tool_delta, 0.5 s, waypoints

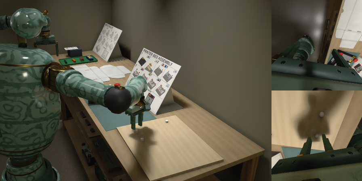R 10 671 1089, 0 100 1, -71 0 -70, 36. L -554 481 1607, 0 100 0, 94 0 35, 110. Base. Camera 720, 0 41 91, 100 -1 0

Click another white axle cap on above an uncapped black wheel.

R499500508500500500490 L500500500 B500500500
